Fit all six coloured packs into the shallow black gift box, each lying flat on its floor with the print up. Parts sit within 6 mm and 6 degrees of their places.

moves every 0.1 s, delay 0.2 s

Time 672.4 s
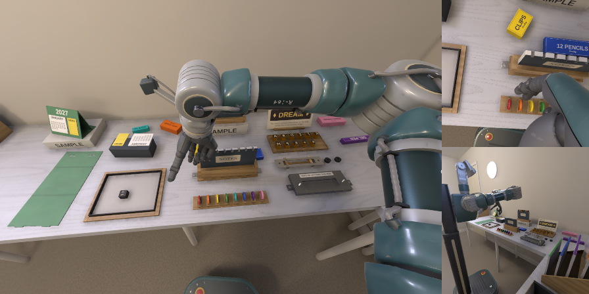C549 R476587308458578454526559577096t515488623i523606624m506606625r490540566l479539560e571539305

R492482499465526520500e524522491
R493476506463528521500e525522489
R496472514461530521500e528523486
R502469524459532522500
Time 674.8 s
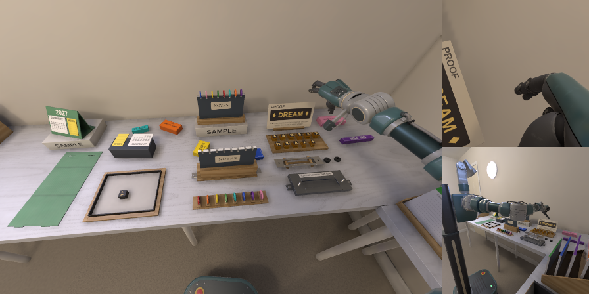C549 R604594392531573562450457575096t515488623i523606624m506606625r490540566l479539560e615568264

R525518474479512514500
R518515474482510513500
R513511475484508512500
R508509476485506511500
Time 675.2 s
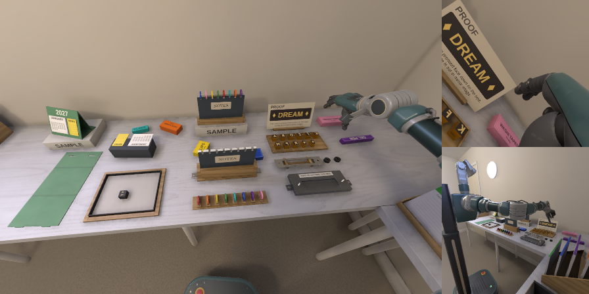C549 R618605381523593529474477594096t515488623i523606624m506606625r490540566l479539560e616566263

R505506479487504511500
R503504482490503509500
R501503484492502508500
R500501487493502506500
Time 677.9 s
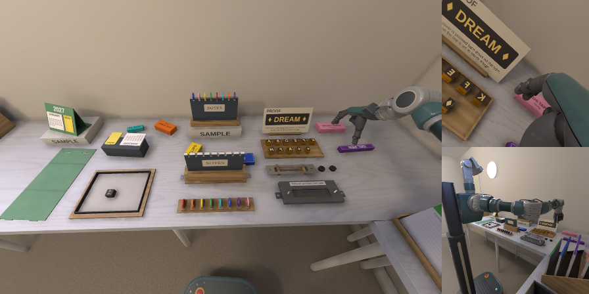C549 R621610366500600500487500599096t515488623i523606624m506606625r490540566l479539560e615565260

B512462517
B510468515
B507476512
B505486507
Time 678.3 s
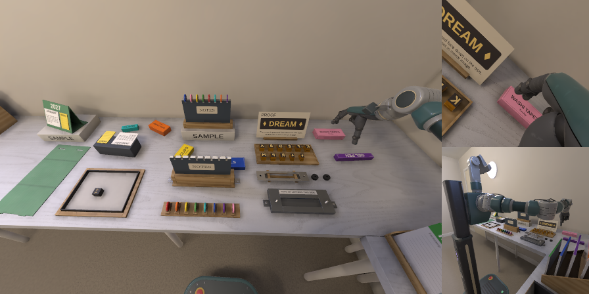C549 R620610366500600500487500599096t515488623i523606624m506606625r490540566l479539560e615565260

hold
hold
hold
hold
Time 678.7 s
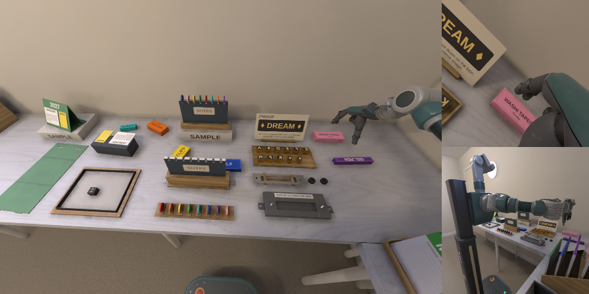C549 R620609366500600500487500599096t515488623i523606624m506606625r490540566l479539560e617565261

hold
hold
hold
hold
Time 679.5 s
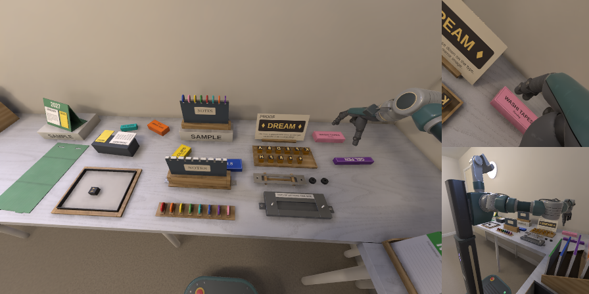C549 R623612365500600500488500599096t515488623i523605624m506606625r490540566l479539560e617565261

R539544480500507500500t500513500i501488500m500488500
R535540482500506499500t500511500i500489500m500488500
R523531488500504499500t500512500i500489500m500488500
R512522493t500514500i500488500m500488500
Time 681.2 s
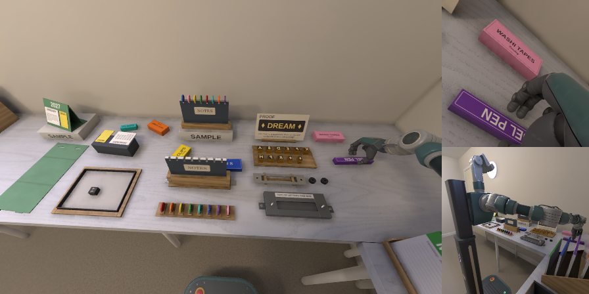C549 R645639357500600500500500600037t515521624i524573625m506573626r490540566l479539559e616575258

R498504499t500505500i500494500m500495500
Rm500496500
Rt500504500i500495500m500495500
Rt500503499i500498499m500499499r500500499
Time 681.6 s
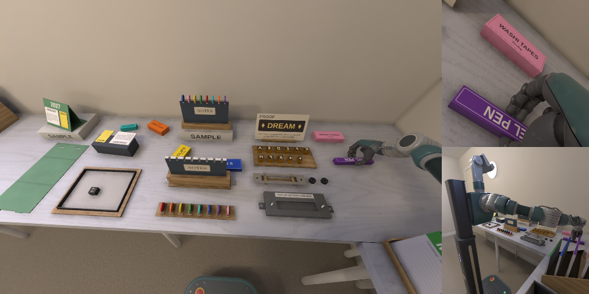C549 R645643357500600500500500600026t515526624i524567625m506566625r490540567l478539560e616576259

Rt501509498i499496499m500497499r500500498l501500498
Rt501515496i499494498m500494498r500500497l501500497
Rt501516495i499493498m500493497r500500497
Rt501516496i499491498m500492497r500500497l501500497
R499493499r500500497
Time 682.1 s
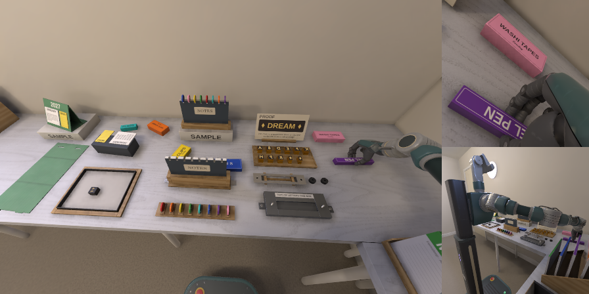C549 R645643357500600500500500600022t515528624i524565625m506565625r490540565l479539558e616576259

R499482499t501515496r500500497l501500498
R499468499r500500497l500500498e504486496
R498457499e505481494
R498457499r500501497l500500498
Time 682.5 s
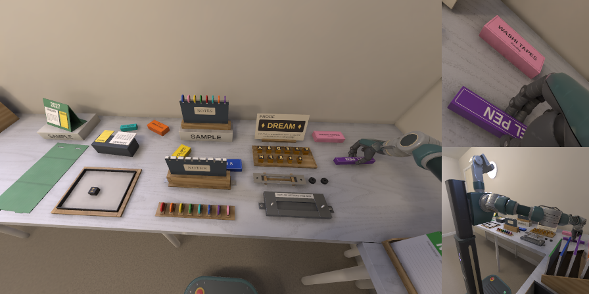C549 R645640357500600500500500600021t515529624i524564626m506564625r490540561l479539555e616575259

R499467499
R499481499
R499491499t502516495r500501498l500501499
hold
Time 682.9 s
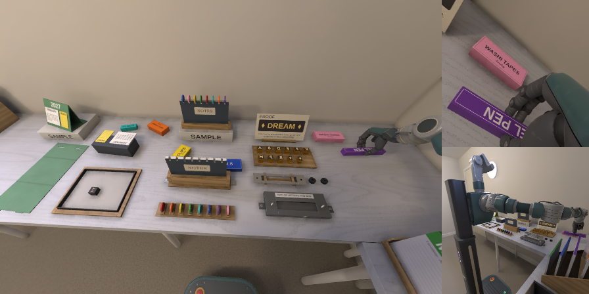C549 R645625357500600500500500600021t515529624i524564626m506564625r490540558l479539553e619569256

hold
Rr499502499l500501499
B500502500
B500507500
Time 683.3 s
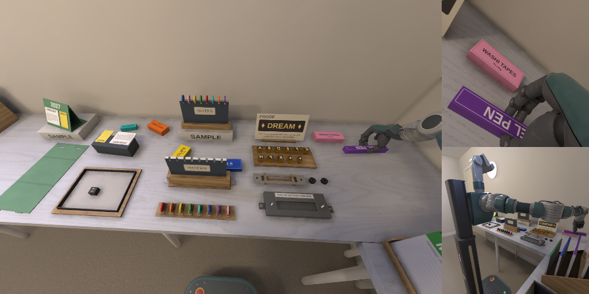C549 R645623357500600500500500600021t515529624i524564626m506564625r490541556l479540552e619568256

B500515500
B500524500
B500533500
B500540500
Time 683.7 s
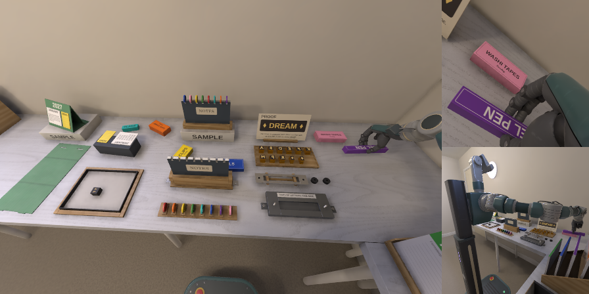C549 R645623357500600500500500600021t515529624i524564626m506564625r490543556l478541551e619568256

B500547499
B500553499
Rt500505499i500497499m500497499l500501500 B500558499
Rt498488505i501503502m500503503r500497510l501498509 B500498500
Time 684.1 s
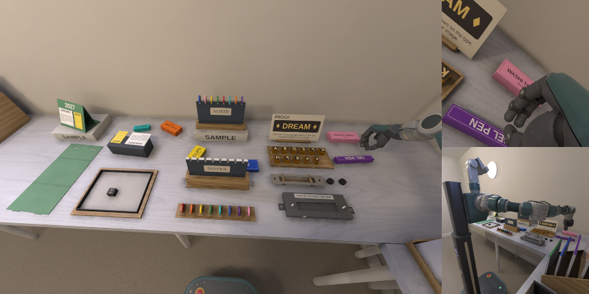C549 R645623357500600500500500600000t517542620i523557624m506558623r490543556l478541551e621568256

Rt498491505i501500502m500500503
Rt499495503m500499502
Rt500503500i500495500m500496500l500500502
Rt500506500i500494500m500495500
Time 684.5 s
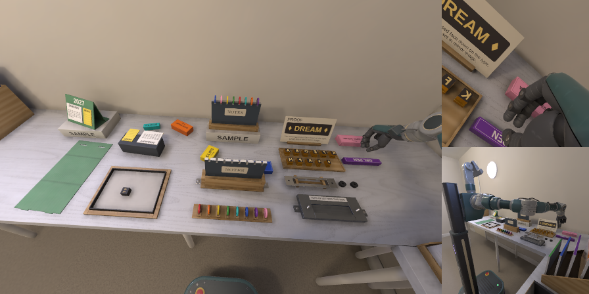C549 R650620356501600501500499600008t515535624i524558626m506558625r490540565l479539559e625568255

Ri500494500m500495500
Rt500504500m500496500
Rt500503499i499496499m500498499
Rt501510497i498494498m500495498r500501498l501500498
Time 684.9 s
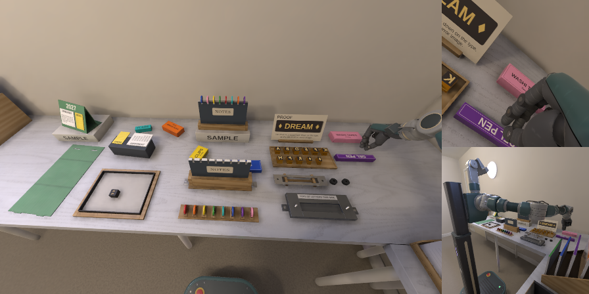C549 R644621357501600500500500600000t515540624i524552626m506552625r490540566l478539560e620567255

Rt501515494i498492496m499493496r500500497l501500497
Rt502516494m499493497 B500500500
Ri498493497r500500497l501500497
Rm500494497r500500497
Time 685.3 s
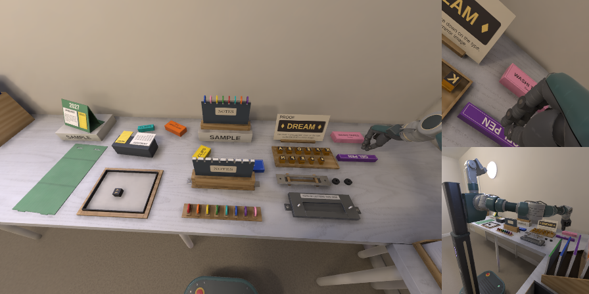C549 R645623357500600500500500600000t515543624i524549625m506550624r490540563l479539558e618568256

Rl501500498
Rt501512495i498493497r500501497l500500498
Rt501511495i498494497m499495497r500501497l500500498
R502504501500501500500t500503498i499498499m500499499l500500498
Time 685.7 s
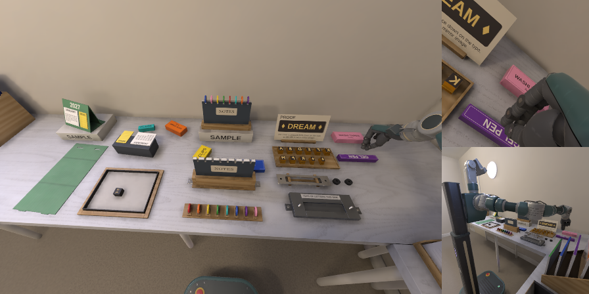C549 R645623357500600500500500600000t515544623i524550625m506550625r490540560l479539555e619568256

R507511503t500500499i499500500m500501500r500500498
R512520506500503500500t500497500i500503501m500504501r500501500
R515526508500504500500t500488501i501511501m500513501r500500502l501500502
R512524506500504499500t500479501i501519501m500521502r500499507l500500505
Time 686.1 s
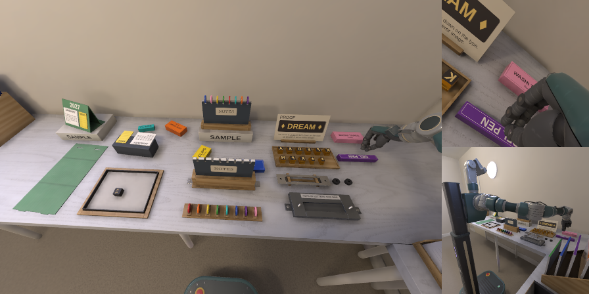C549 R648626358500600500501500600000t515543623i524551626m506551625r490541558l479539553e618569258

R506518503t500480501i501519500m500519501r500499505
R502509500i499514499m500511500l500500503
R500503498i499506499r500500502l500500502
Rt500499500i499502499m501501499r500500502
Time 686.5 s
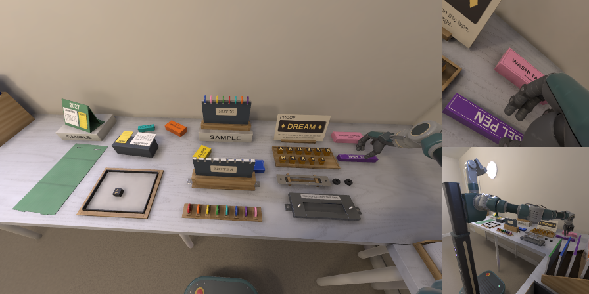C549 R652635360500600499506501600033t515523624i525570626m506572626r490540563l479539557e614574265

Rl500500502
Rr500500501
hold
R498498499
R498498500
hold
R498498499
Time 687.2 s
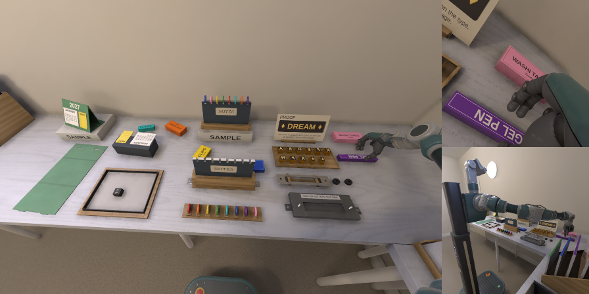C549 R653636360500600500506500600038t515520624i524573625m507574625r490540566l478539560e613574266

R498498498
hold
R498501498
R497507498
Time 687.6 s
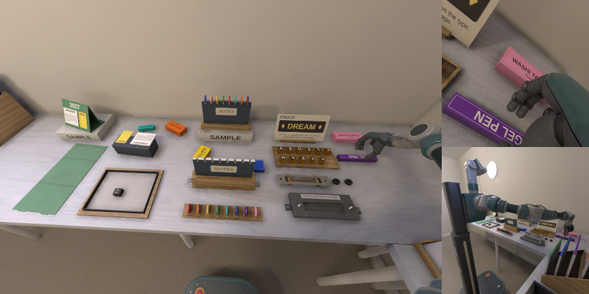C549 R653635361500600500505500600038t515520624i524573625m507574625r490540566l478539560e613574266

R496512498501500500500t500504500i500497500m500496500
R496515498t500505500i500496500m500495500
R497514498t500505500m500495500
R498509498t500504500i500496500m500495500
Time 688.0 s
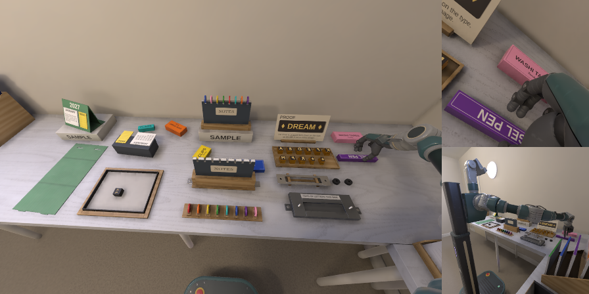C549 R652638361500600500505500600037t515521624i524573625m507573625r490540566l478539560e613576266

R498504498t500504500i500496500m500495500
R498501498t500504500i500496500m500495500
Rt500501500i500496500m500498500
Rt500499500i500496500m500501500
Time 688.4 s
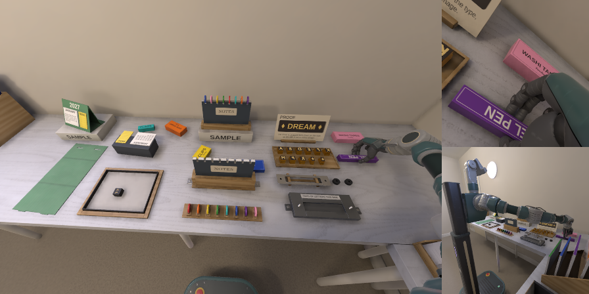C549 R652643360500600500505500600025t515527624i524568625m507566625r490540566l478539560e612578267

Rt500504499i499499500m500497499
Rt501512497i499498499m499495498r500501498l501500498
Rt502517495i499495498m499492497r500500497
Rt502516495i499494498l501500497
Rt501515496m500492497r500500497l501500497
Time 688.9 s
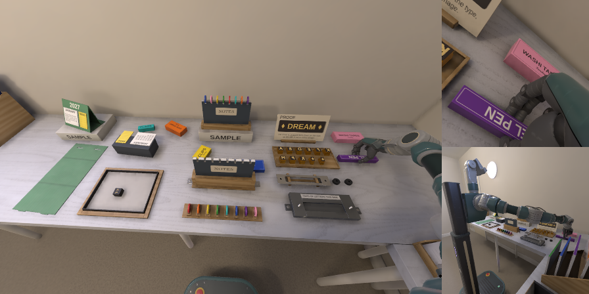C549 R652643360500600500505500600023t515528624i524565625m507565625r490540565l479539559e612578267

R499495499i499493498r500500497
R499492499r500500497l500500498
R500487499r500500497l500500498
R500484498
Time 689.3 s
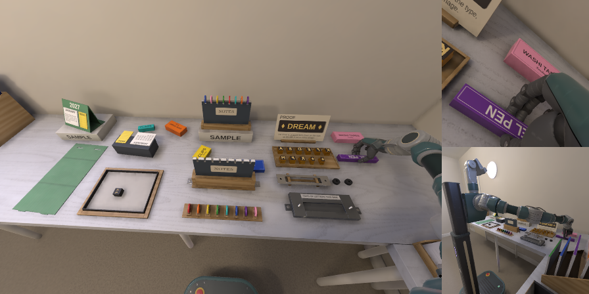C549 R652643360500600500505500600021t515529624i523565625m506565625r491540561l479539556e612578267

R500476498r499501498l500501498
R499469499
R499469499
R498476499r500501498l500501498
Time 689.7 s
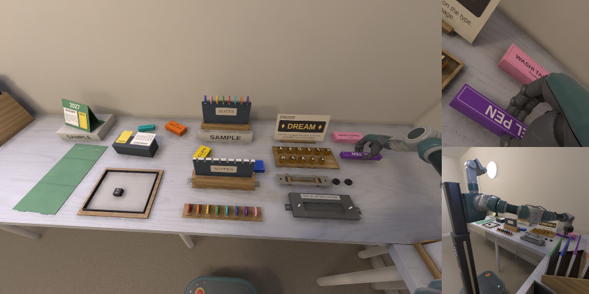C549 R652637360500600500505500600021t515529624i524565625m506565625r490540559l479539554e613575265

R499486498
hold
R498498499r500502499l500501499
hold
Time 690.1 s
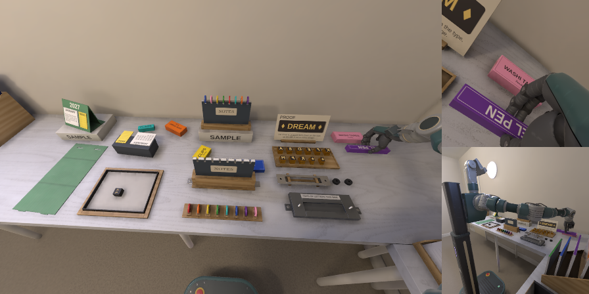C549 R653627360500600500506500600021t515529624i524565625m506565625r490541556l478541551e615571264

hold
hold
hold
R498500498
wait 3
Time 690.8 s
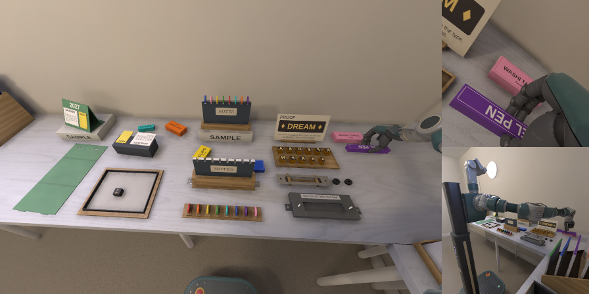C549 R652627360500600500505500600021t515529624i524565625m506565625r490543556l478542551e615571264

B500501500
B500506500
B500514500
B500525500
B500535500
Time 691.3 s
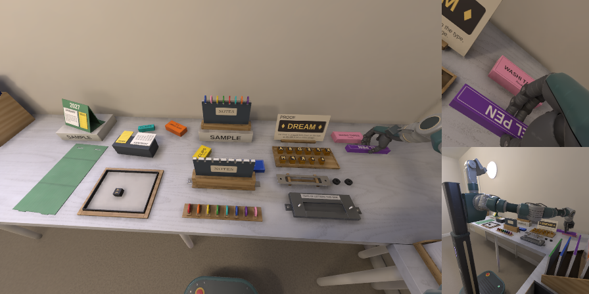C549 R652628360500600500506500600021t515529624i524565625m506565625r490543556l478542551e614571264

B500543500
B500550500
Rt500514496 B500557500
B500562500
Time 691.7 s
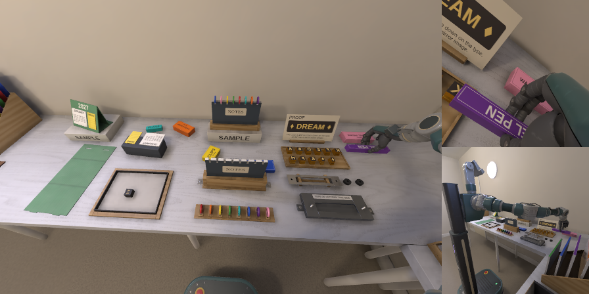C549 R652627360500600500505500600021t515529624i524565625m506565625r490543556l478542551e615571263

B500567500
B499570500
B499573500
B500573501
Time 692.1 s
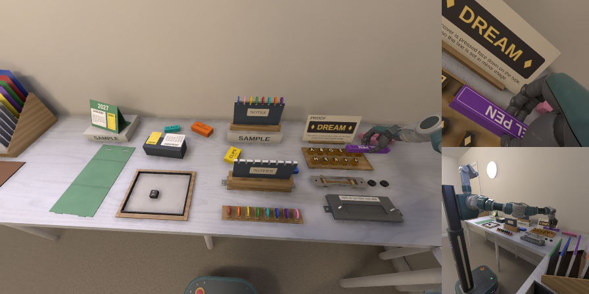C549 R652627360500600500505500600021t515529624i524565625m506565625r490543556l478542551e615571263

B500573500
B500571500
B500568500
B500564500
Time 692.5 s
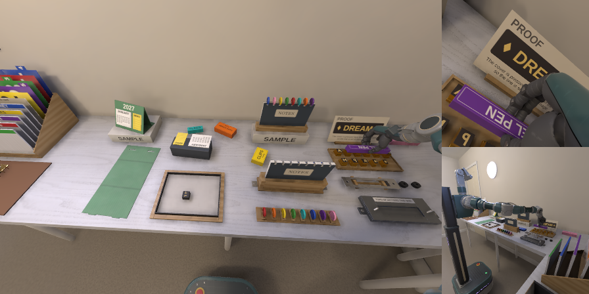C549 R652627360500600500506500600021t515529624i524565625m506565625r490543556l478542551e615571264

B500558500
B500552500
B500545500
B500537500
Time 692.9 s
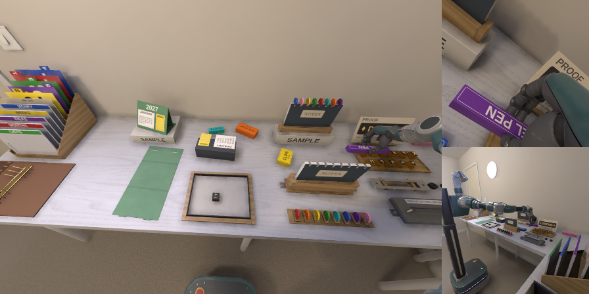C549 R653627360500600500506500600021t515529624i524565625m506565625r490543556l478542551e615571263

B500528500
B500518500
B500509500
hold
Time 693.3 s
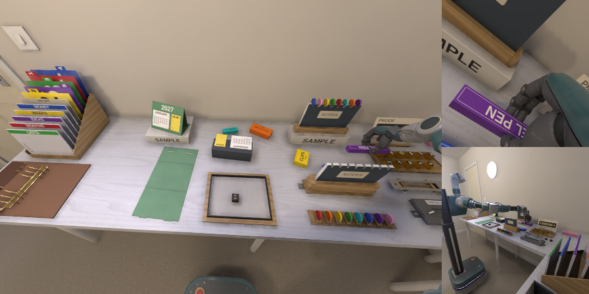C549 R653627360500600500506500600021t515529624i524565625m506565625r490543556l478542551e616572264

hold
hold
hold
R497498499500499500500
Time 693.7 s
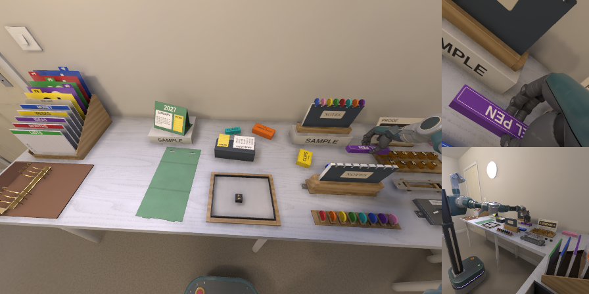C549 R653628360500600500506500600021t515529624i524565625m506565625r490543556l478542551e615572264

hold
hold
hold
R486497498500498500500
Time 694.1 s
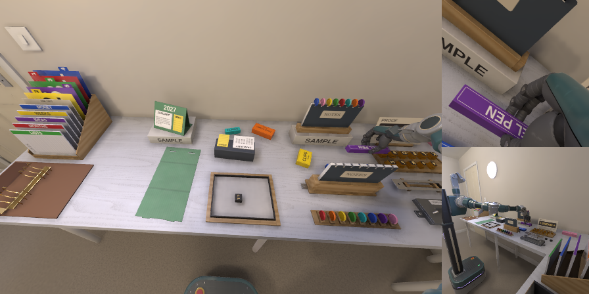C549 R652627360500600500505500600021t515529624i524565625m506565625r490543556l478542551e615572264

R471496499500496500500
R453495499500492500500
R440495499500489501500
R432494499500487501500
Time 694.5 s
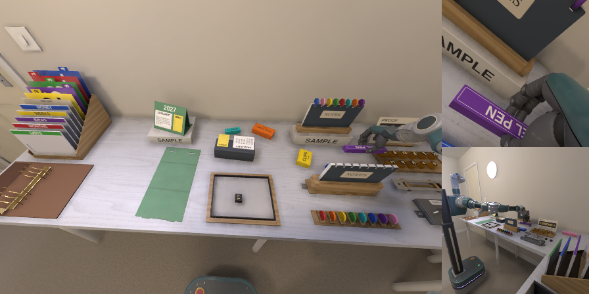C549 R647627360500600500502500600021t515529624i524565625m506565625r490543556l478542551e616571261

R430494499500485501500
R429494499500483501500e500499501
R430494499500482501500e498500506
R430494497500480501500e497500508
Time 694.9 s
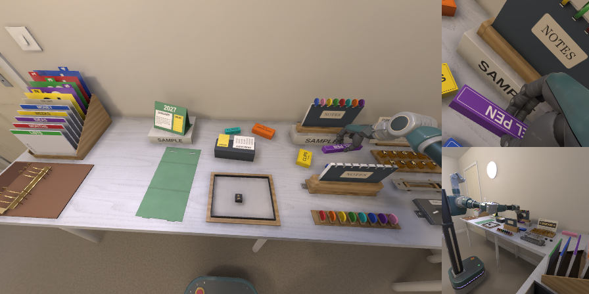C549 R621625360499600500484500599021t515529624i524565625m506565625r490543556l478542551e618571256

R430495494500479502500
R430494491499479502500
R431494488499479501500
R432494485499478501500
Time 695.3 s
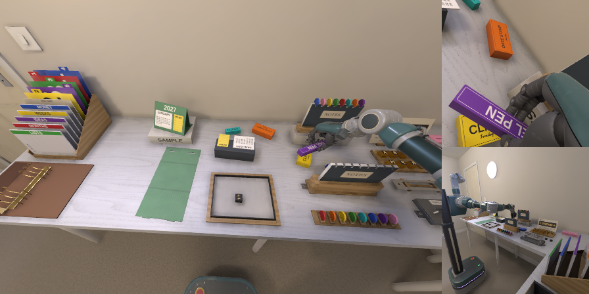C549 R593623360499600500458500591021t515529624i524565625m506565625r490543556l478542551e618571258

R433494482500478501500
R434494478499478501500
R434495475499478501500e490503518
R436494473499478501500
